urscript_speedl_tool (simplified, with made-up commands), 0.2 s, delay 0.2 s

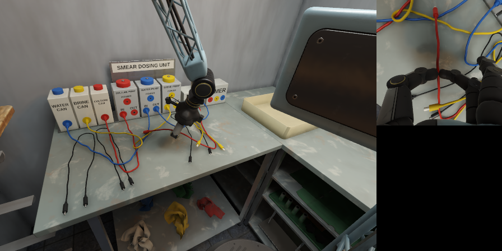R -16 473 635, -29 93 22, 36 -10 93, 0, tips 0 -14 158, 30 96 176, 0 9 160, -30 95 176. Camera 1332, 4 56 83, 100 -7 0

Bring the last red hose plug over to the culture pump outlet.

speedl(in_tool([-0.136, -0.038, -0.038, 0.05, 0.08, -0.22]), a=5)
rq_move(255)
set_thumb([0.000, 0.000, 0.000])
set_index([0.000, 0.000, 0.000])
set_middle([0.000, 0.000, 0.000])
set_ring([0.000, 0.000, 0.000])
